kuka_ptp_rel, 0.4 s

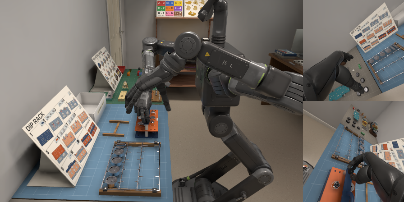R joints 96 20 -109 115 67 -39 30, 340 78 109, 0 -1 -100, 25 97 0, 11, tips 8 34 124, 31 56 125, 11 63 125, -10 42 62, -21 41 56. L joints 64 113 -34 116 106 -75 12, 305 473 370, 0 0 -100, -100 0 0, 96, tips 15 12 123, 21 -106 124, 4 -106 125, -13 -107 122, -28 -104 102. Torso joints 300. Base. Camera 274 1121 687, 3 -91 -42, -100 -4 0

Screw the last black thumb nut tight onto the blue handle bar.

R: GRIP(0.0)
R: SET_thumb({thumb_x 5.8, thumb_y 2.9, thumb_z -0.9})
R: SET_index({index_x -3.1, index_y -0.4, index_z -1.0})
R: SET_middle({middle_x -1.2, middle_y -4.8, middle_z -1.2})
